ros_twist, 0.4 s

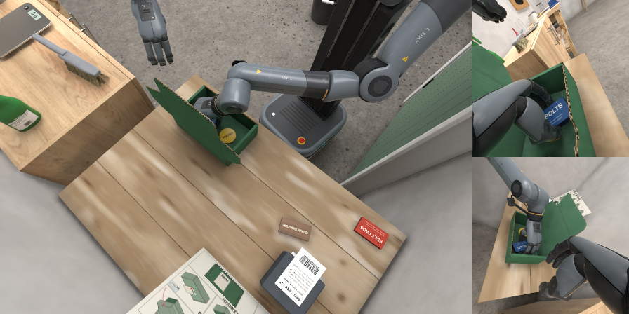R 612 -218 208, 5 -4 -100, 44 90 -1, 40, tips 17 19 123, 26 75 125, 6 75 125, -15 75 121. L 601 -59 23, 0 0 -100, -52 85 0, 40, tips 17 -17 124, 26 -73 125, 6 -73 125, -15 -73 121. Base. Camera 783 318 754, -20 -27 -94, -76 65 -2

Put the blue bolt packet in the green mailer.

right_twist: {linear: {x: 0.000, y: 0.000, z: 0.000}, angular: {x: 0.00, y: 0.00, z: 0.00}}
right_gripper: {position: 0.040}
right_thumb: {thumb_x: 0.000, thumb_y: 0.000, thumb_z: 0.000}
right_index: {index_x: 0.000, index_y: 0.000, index_z: 0.000}
right_middle: {middle_x: 0.000, middle_y: 0.000, middle_z: 0.000}
right_ring: {ring_x: 0.000, ring_y: 0.000, ring_z: 0.000}
left_twist: {linear: {x: 0.000, y: -0.003, z: -0.023}, angular: {x: 0.00, y: 0.00, z: 0.00}}
left_gripper: {position: 0.025}
left_thumb: {thumb_x: 0.000, thumb_y: 0.000, thumb_z: 0.000}
left_index: {index_x: 0.000, index_y: 0.000, index_z: 0.000}
left_middle: {middle_x: 0.000, middle_y: 0.000, middle_z: 0.000}
left_ring: {ring_x: 0.000, ring_y: 0.000, ring_z: 0.000}
cmd_vel: {linear: {x: 0.000, y: 0.000}, angular: {z: 0.000}}
